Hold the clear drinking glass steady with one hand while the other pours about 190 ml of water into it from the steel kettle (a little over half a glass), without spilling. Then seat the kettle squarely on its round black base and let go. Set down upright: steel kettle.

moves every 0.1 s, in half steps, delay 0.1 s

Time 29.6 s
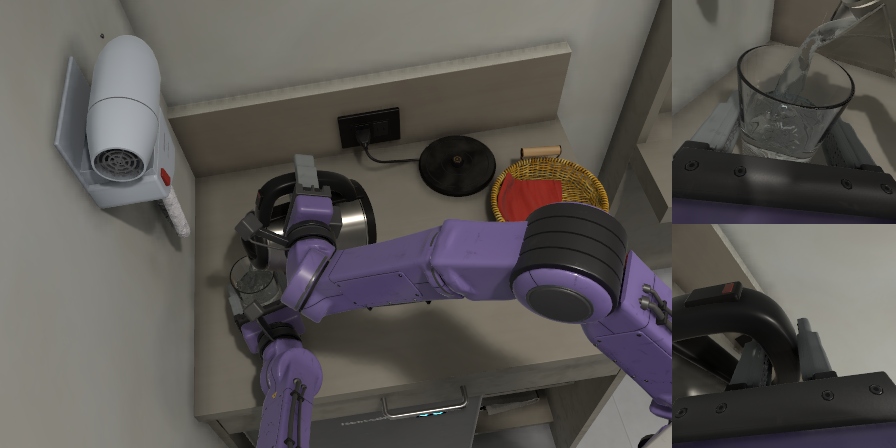C555 R465685407488511599533407515029e538632328 L437744393464521591593500537077e466693269

R501492494502500500500
R501492494
hold
hold
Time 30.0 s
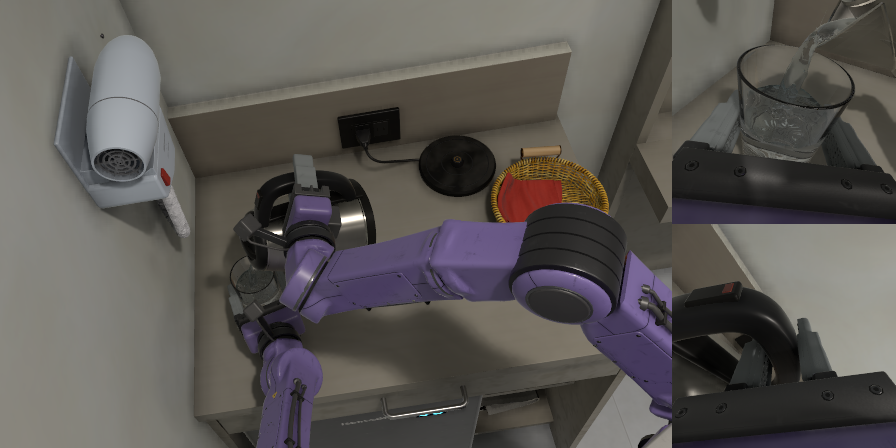C555 R465685407487511599533407514029e538633328 L437744393464521591593500537077e466693269

hold
hold
R503492496
R505494497
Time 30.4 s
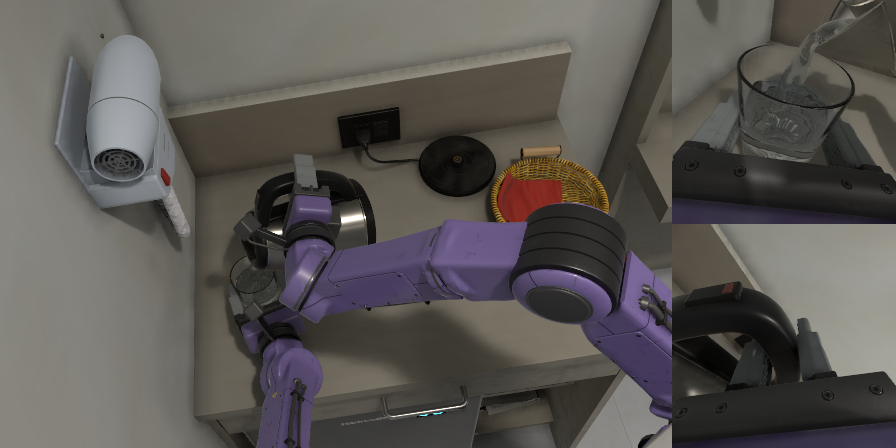C555 R465685407488511599534407514029e538633328 L437744393464521591593500537077e466693269

R512500500499500506500
R522508504495500513500e510494512
R533516509492500521500
R541524510487500526500
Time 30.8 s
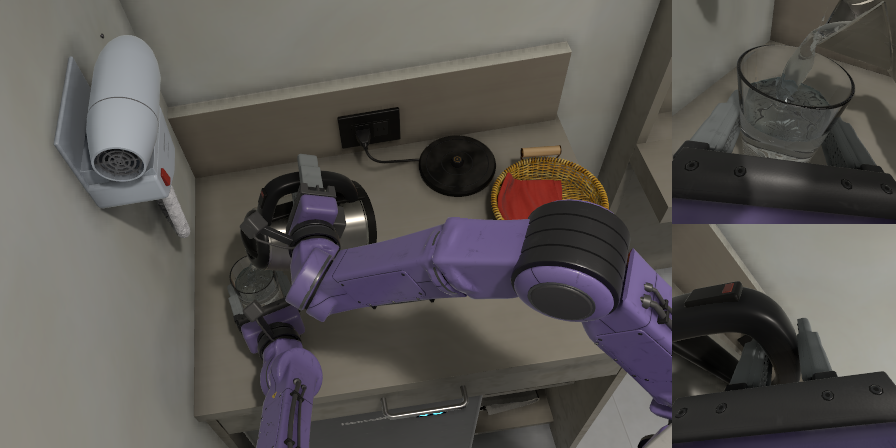C555 R468687408486512598541410517029e539632329 L437744393464521591593500537077e466693269

R544530513486500530500
R545528511486500532500
R546520513485502534500
R548510514485502534500
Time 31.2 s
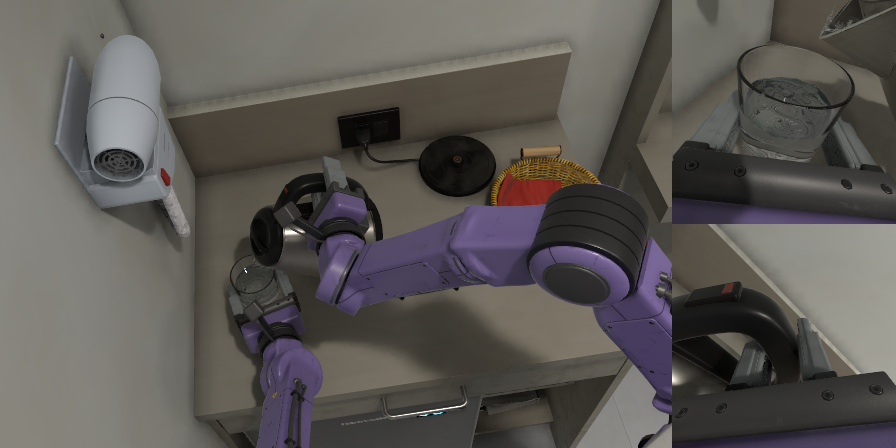C555 R474693411483517597556420523029e542630331 L437744393464521591593500537077e466693269

R550506516485502536500e540484524
R548504516485500536500e542484527
R546504515484502538500e541486529
R544504515486504538500e538488524 L503496496502500500518
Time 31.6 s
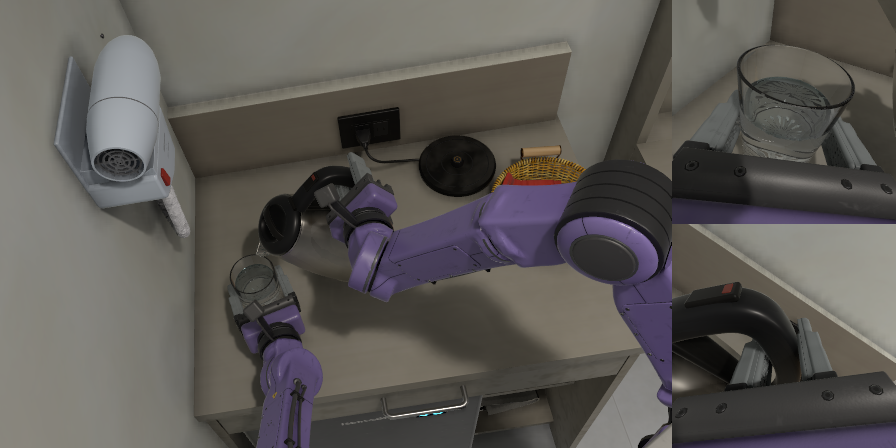C555 R484696415479521595573439530030e551626336 L437744394464521591593500537077e466693269

R542504516486506538500e538492526 L503496496
R545500519486506538500e542494527 L504496493
R548498526486506538500e547494530 L507494487
R554500527486506540500e553494533 L512490472
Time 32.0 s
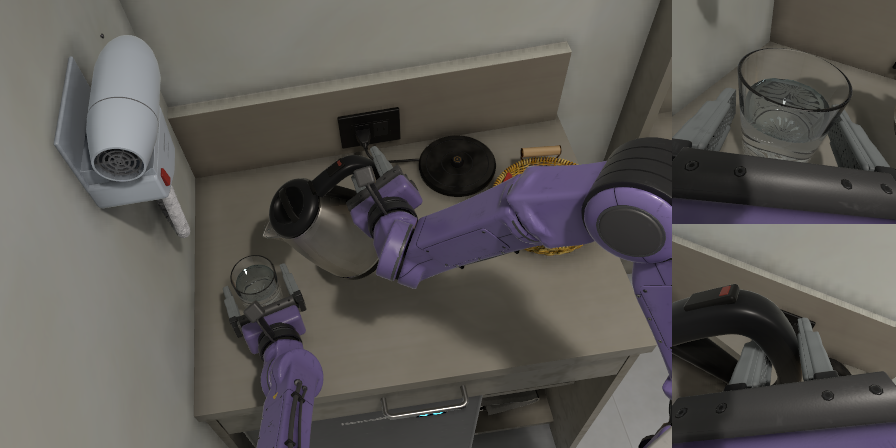C555 R492697419477524594586459531030e558625340 L437743393464521591593500537094e465692269

R559500532486508540500e558498536 L522484449
R562500535486508540500e566500540 L528474430
R568498538486508542500e573504541 L535464415
R571498543486508542500e579508542 L536456411
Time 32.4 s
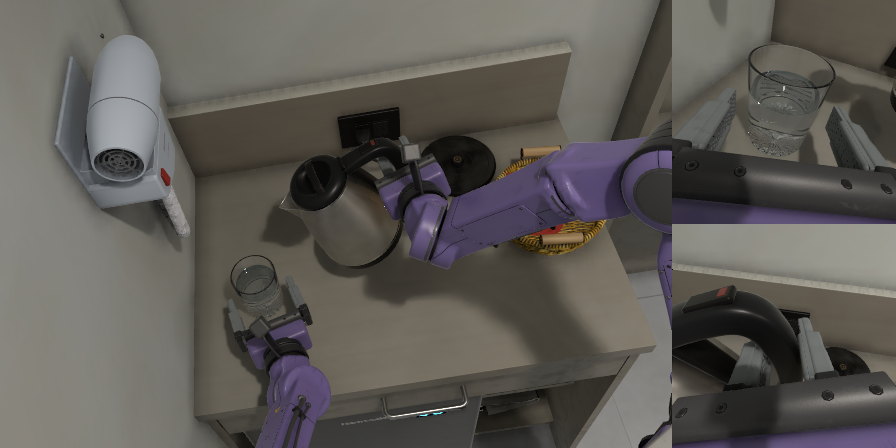C555 R501698425476525594593479529031e566624345 L441741384464521591593500537094e459684265

R575498545485510544500e586514541 L535450417
R578500548485510544500e590520540 L530450432
R586502552487512544500e596526539 L520460451
R591504557488512542490e599530536 L512474470
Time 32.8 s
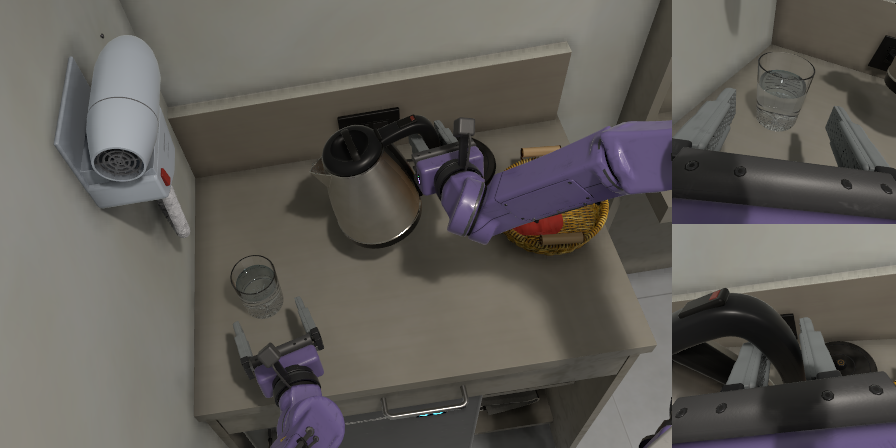C555 R517699435475527593597507524034e585627354 L447732369464521591593500537094e452668254

R596508562488512538490e594534531 L507486485
R595510564489514535490e585536525
R597512564492514529500e564530515
R595512564493516527500e532514504
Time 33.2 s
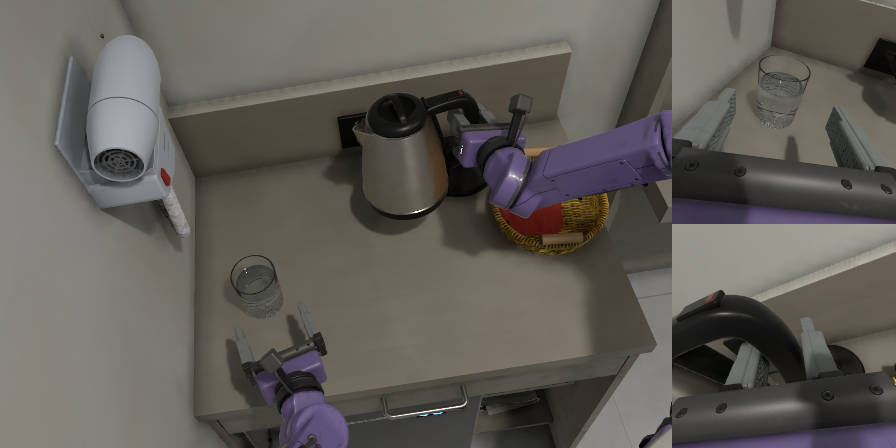C555 R533702445477527594596525516035e597631357 L447730367464521591593500537094e452666253

R594510561495514526500e512504500
R590510559495514524500e500502502
R583512555496512522500
R571516551495512517500
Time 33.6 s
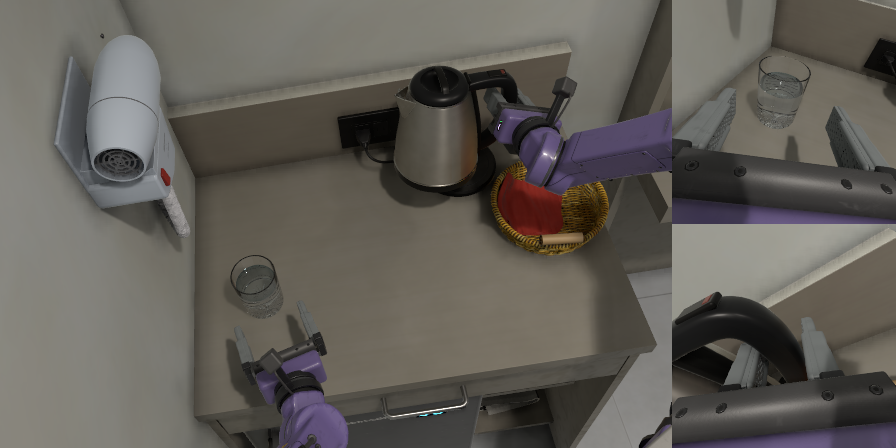C555 R550705457482527595593536507037e600633358 L447730367464521591593500537094e452666253

R552518545497508516500
R534520533
R518516520498502510500
R508508510
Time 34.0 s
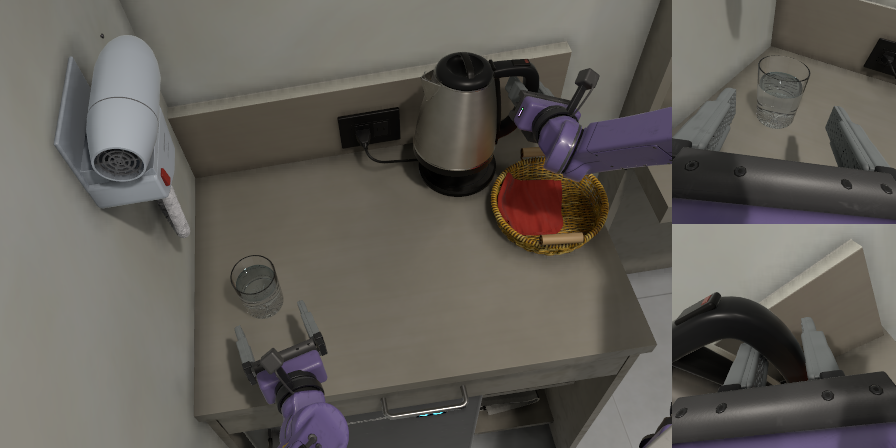C555 R559710465485527595592540503037e603637362 L447730367464521591593500537094e452666253

hold
hold
hold
R501492496
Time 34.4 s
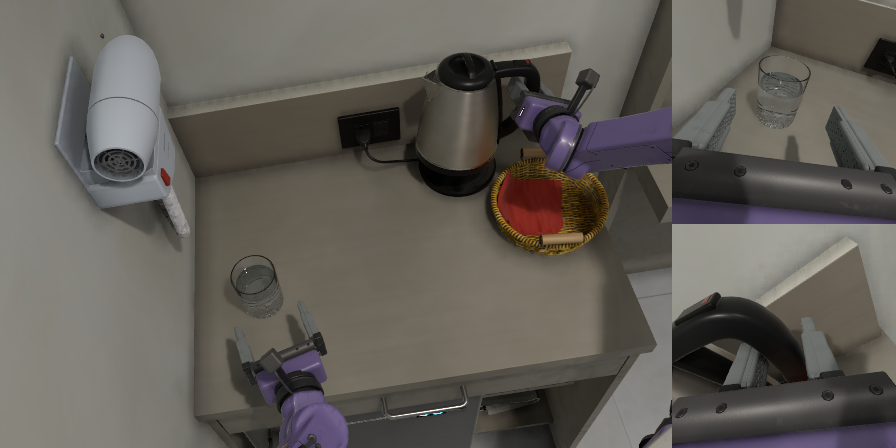C555 R560712467486528595592540502037e603639363 L447730367464521591593500537094e452666253

R501492496500500510500
hold
hold
hold
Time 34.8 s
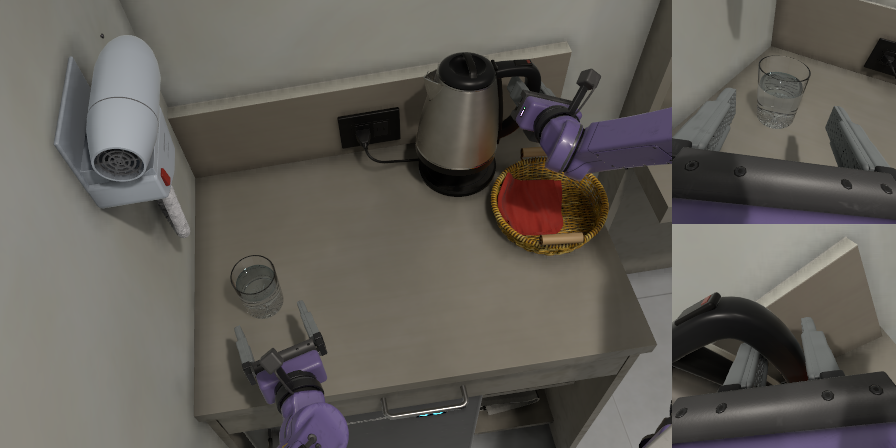C555 R560711467485527595591540502037e604639363 L447730367464521591593500537094e452666253

hold
R497492495 L498498498
L496498497
hold
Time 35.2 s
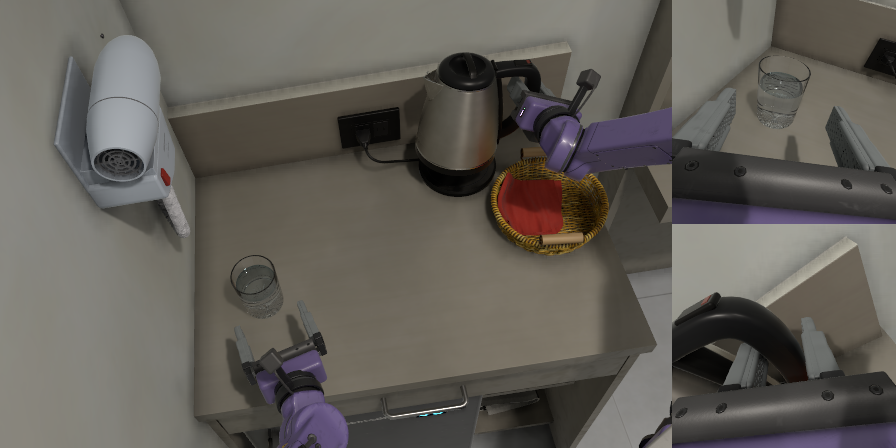C555 R560711466485527595591540502037e604639363 L447730367464521591593500537094e452666253

L499498496
hold
hold
R501494496500500508500
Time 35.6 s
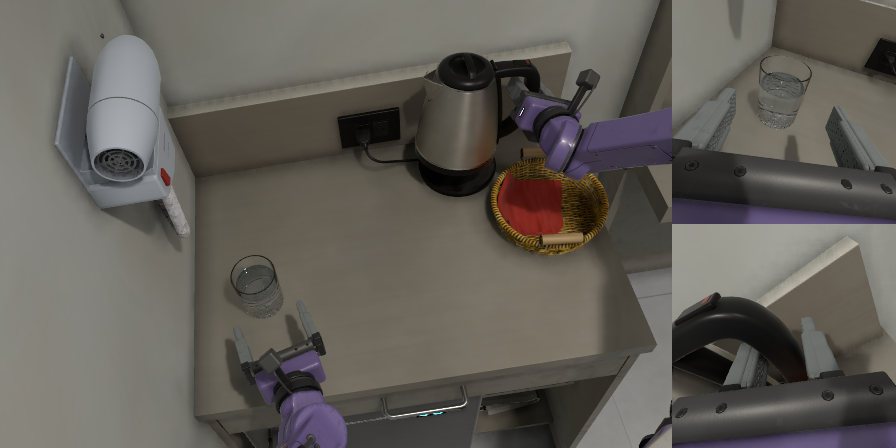C555 R560711466485527595591540502037e604639363 L447730367464521591593500537094e452666253

R501496496503500507500
R500502498505500505500e495508507
R500508498505500503500e484510511
R502516500510502502500e478514516
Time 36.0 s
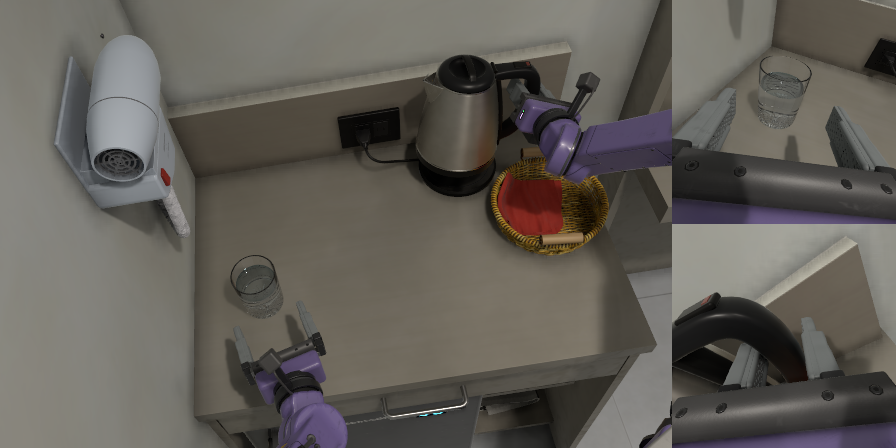C555 R560713467486525596592539504037e602640364 L447730367464521591593500537094e452666253

R502520498510502500500e486524520
R504524501510502500500e495532524
R502524500508500502500e504534521
R502522498505500505500e508532520
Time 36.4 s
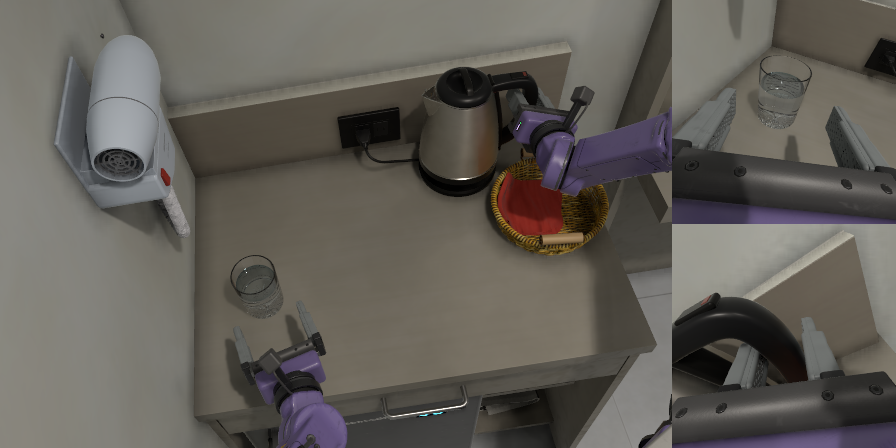C555 R560718468488519598594534505037e599645368 L447730367464521591593500537094e452666253

R500518498e507526514
R499512496e508520510
R499510496e507516507
R499508496e507514507
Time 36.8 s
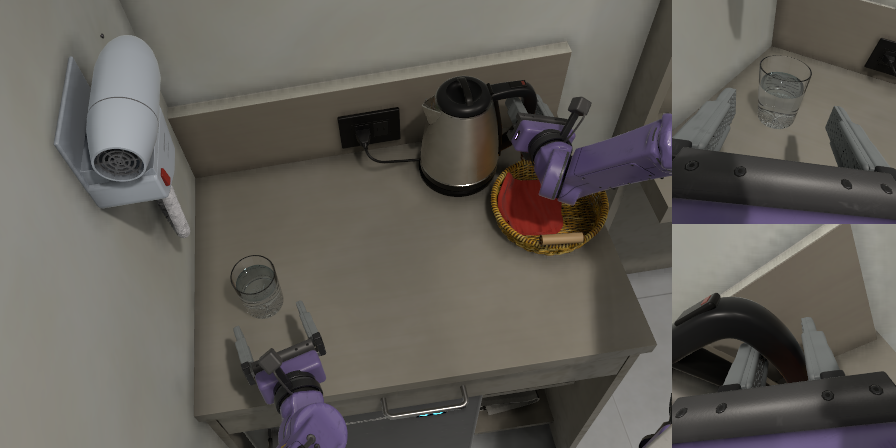C555 R560722468488517598594534506037e599648370 L447730367464521591593500537094e452666253

R499504496e507512505
R501500496e507510504
R501500496e506506501
Re506506501
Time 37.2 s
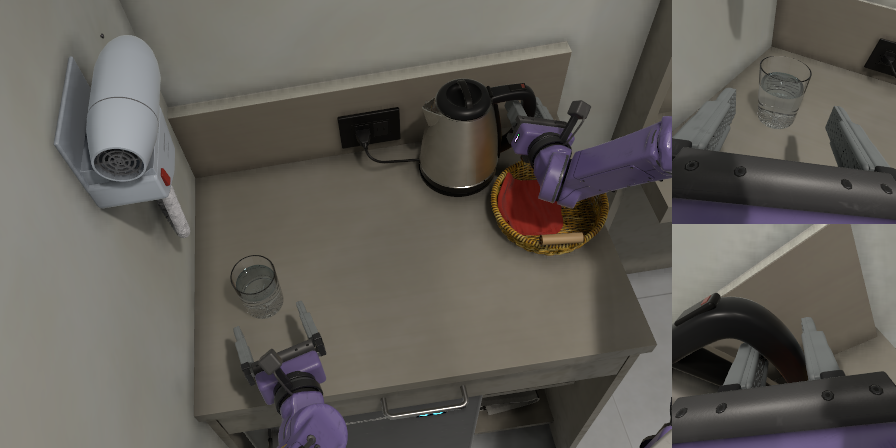C555 R561723468488517598594535506037e600649371 L447730367464521591593500537094e452666253

Re504504501
Re504506503
Re504506503
R498500498e504506503
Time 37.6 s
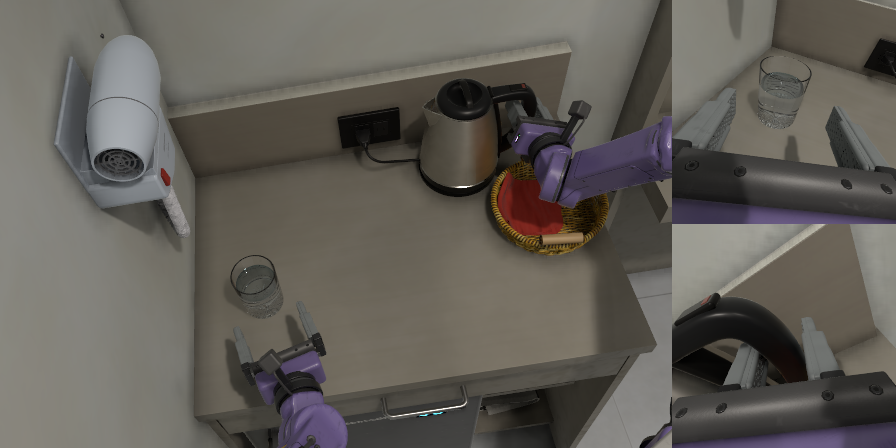C555 R561723468488517598594535506037e600649371 L447730367464521591593500537094e452666253

R500496498498500508500
hold
hold
hold
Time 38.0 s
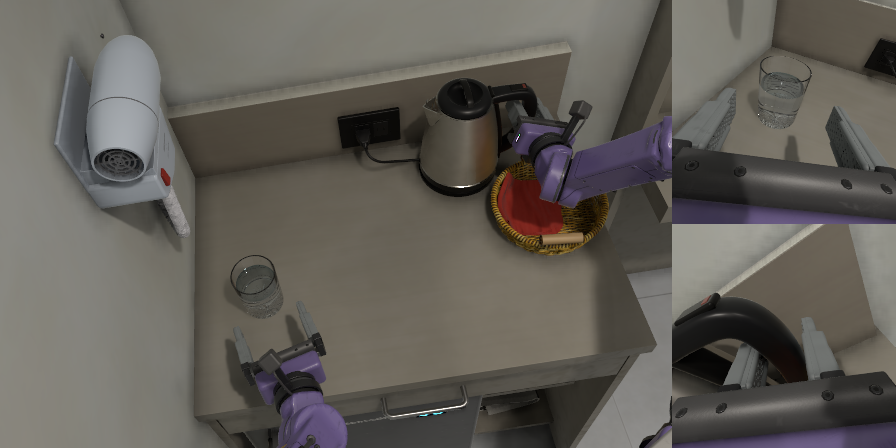C555 R561723468488517598593536506037e600649370 L447730367464521591593500537094e452666253

hold
R500494498498500508500
hold
hold
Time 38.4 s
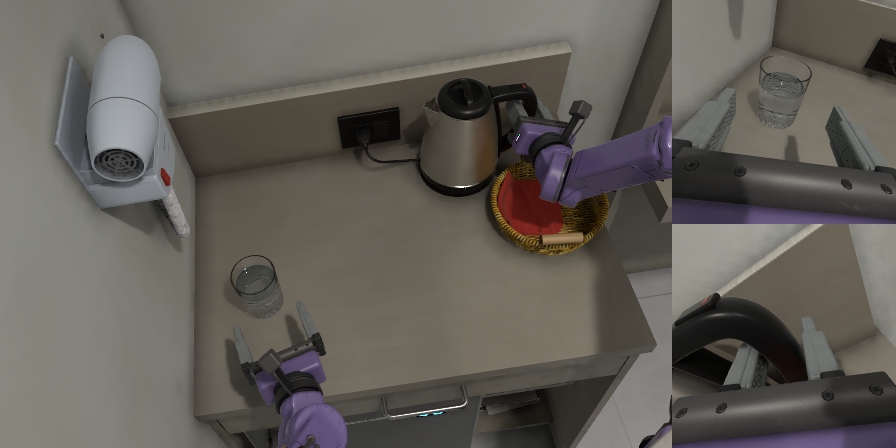C555 R561723468488517598593536505037e600649370 L447730367464521591593500537094e452666253

hold
R501494496498500508500
hold
hold
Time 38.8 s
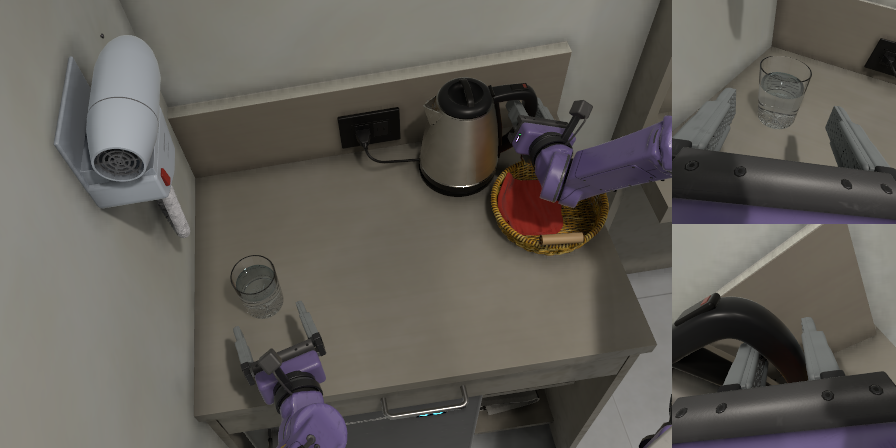C555 R561723468488518598593536505037e600649370 L447730367464521591593500537094e452666253

hold
R498496498500500498521
hold
hold
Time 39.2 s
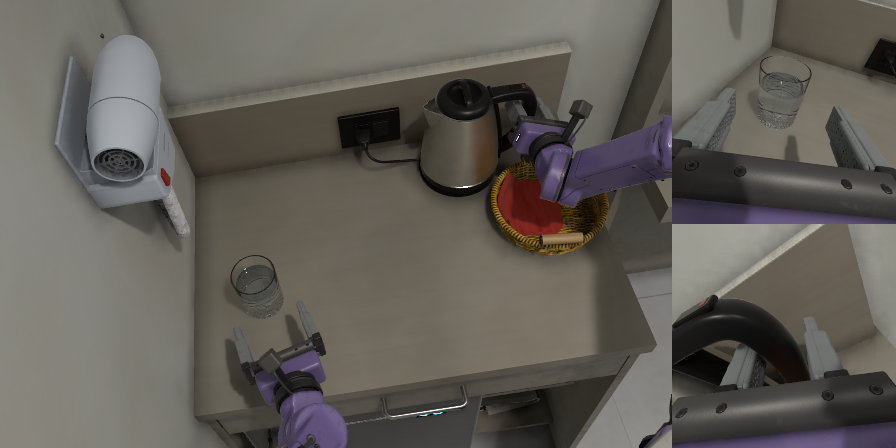C555 R561723467488517598594534506058e599649370 L447730367464521591593500537094e452666253

hold
hold
R500502492500500500500
R500500480503500496500
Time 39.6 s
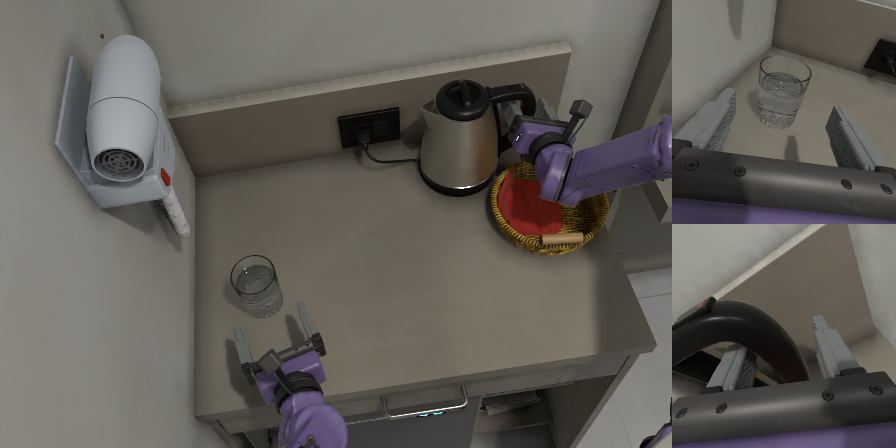C555 R561723467488518598593535505058e600649370 L447730367464521591593500537094e452666253

R502496458e488476487
R506490438e472454476
R510476420e451430460
R512458411e436416442
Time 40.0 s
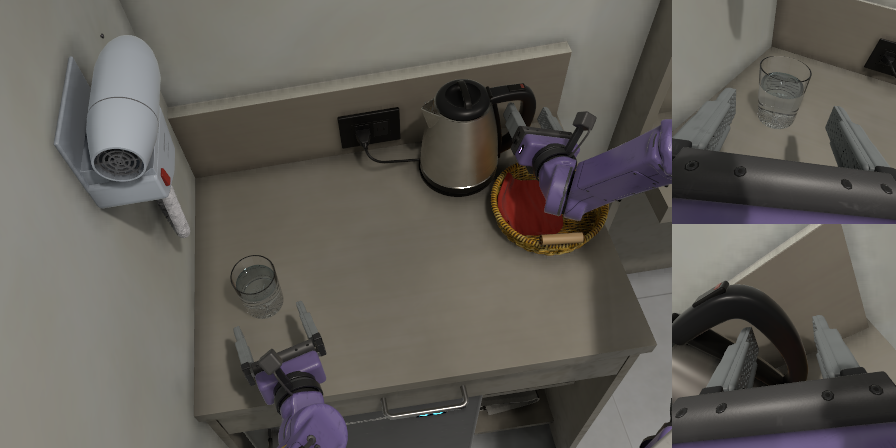C555 R561722459488517598594534506058e598645368 L447730367464521591593500537094e452666253

R512442419e428412431
R511434435e428420422
R508444459e440440433
R505460474e457462451
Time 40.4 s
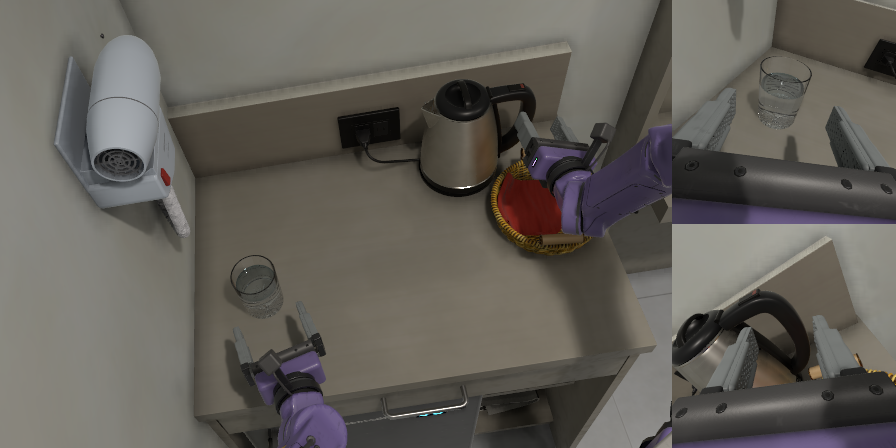C555 R563712445488517598594534506058e586630357 L447730367464521591593500537094e452666253

R503480486e475480473
R501490494
hold
hold
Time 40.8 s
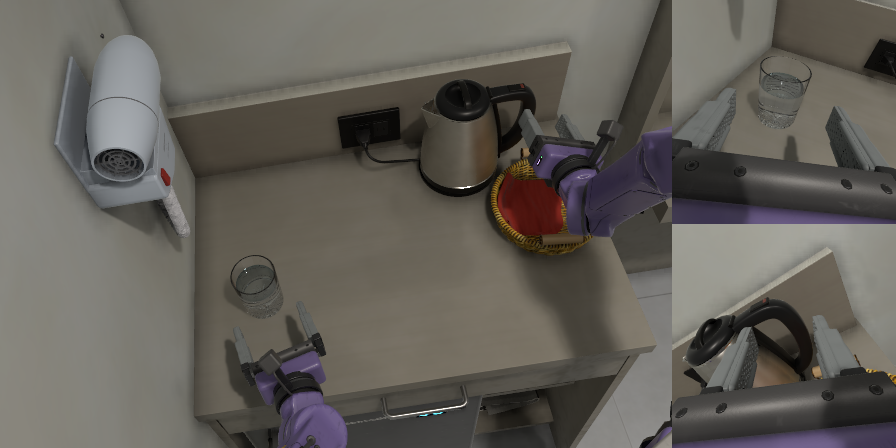C555 R563708443488517598594534506058e580625351 L447730367464521591593500537094e452666253

hold
hold
hold
R500502502
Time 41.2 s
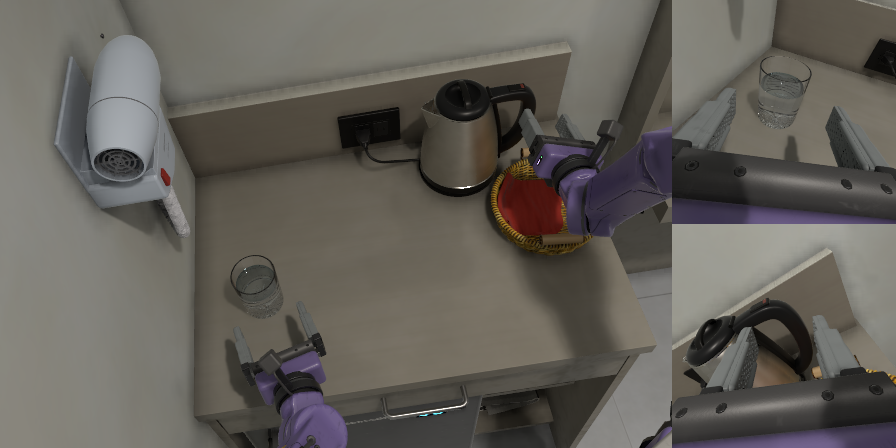C555 R563708443488517598594534506058e580625351 L447730367464521591593500537094e452666253

R499502504
R499502504
hold
hold
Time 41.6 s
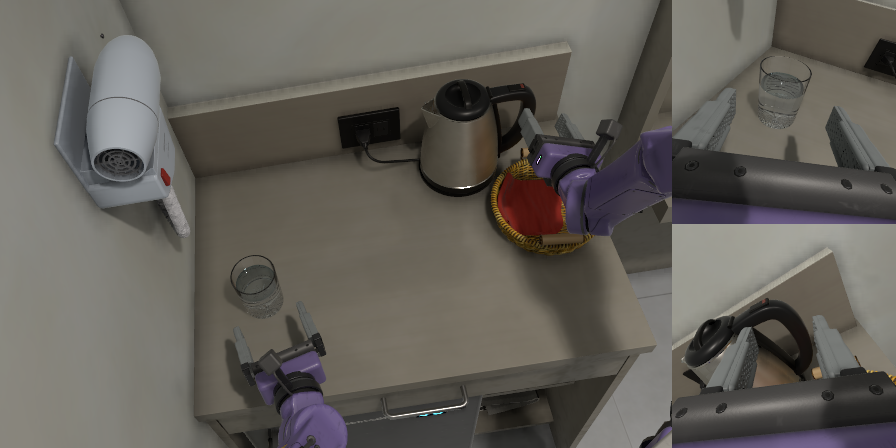C555 R563709443488517598594534506058e580625351 L447730367464521591593500537094e452666253

hold
hold
hold
hold
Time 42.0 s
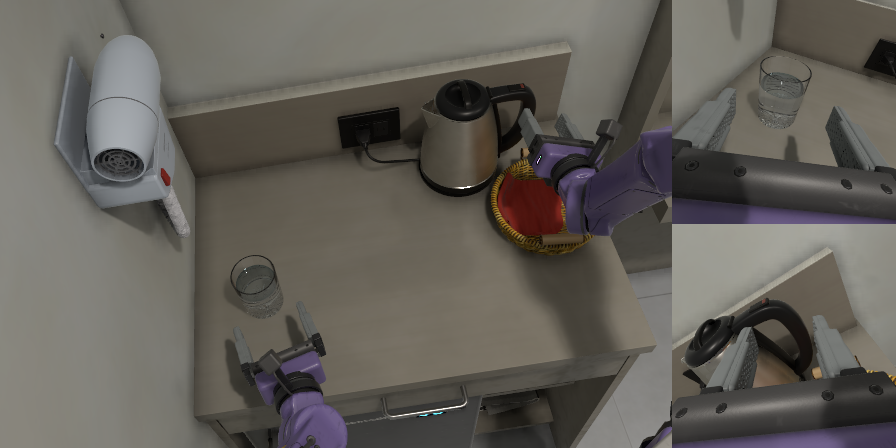C555 R563709443488517598594534506058e580625351 L447730367464521591593500537094e452666253

hold
hold
hold
hold
